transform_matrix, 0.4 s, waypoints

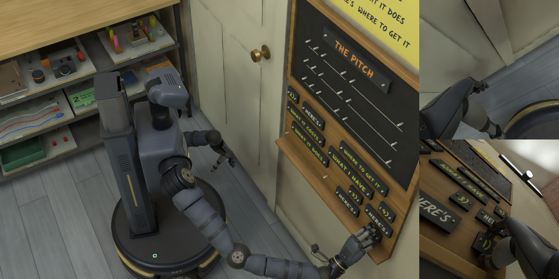R 699 -509 669, 96 29 1, -1 -1 100, 41, tips 15 19 125, 24 75 126, 6 74 126, -10 40 66, -22 39 60. L 293 169 332, -32 -13 -94, -86 -36 35, 96, tips 15 12 123, 21 -106 124, 4 -106 125, -13 -107 122, -28 -104 102. Base. Camera 72 -1356 2207, 7 67 -73, 98 -17 -6
right matrix: -0.289 -0.013 0.957 0.699 0.957 -0.008 0.289 -0.509 0.004 1.000 0.014 0.669; gripper: 0.041; thumb: 0.015 0.019 0.125; index: 0.024 0.075 0.126; middle: 0.006 0.074 0.126; ring: -0.010 0.040 0.066; little: -0.022 0.039 0.060
left matrix: 0.388 -0.865 -0.320 0.293 -0.922 -0.365 -0.131 0.169 -0.003 0.346 -0.938 0.332; gripper: 0.096; thumb: 0.015 0.012 0.123; index: 0.021 -0.106 0.124; middle: 0.004 -0.106 0.125; ring: -0.013 -0.107 0.122; little: -0.028 -0.104 0.102
base: 0.000 0.000 0.000

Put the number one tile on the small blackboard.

right matrix: -0.294 -0.019 0.956 0.700 0.956 -0.003 0.294 -0.509 -0.002 1.000 0.019 0.668; gripper: 0.023; thumb: 0.018 0.056 0.111; index: 0.022 0.054 0.120; middle: 0.005 0.055 0.118; ring: -0.010 0.040 0.063; little: -0.021 0.039 0.057
left matrix: 0.387 -0.865 -0.320 0.293 -0.922 -0.365 -0.130 0.169 -0.004 0.345 -0.939 0.332
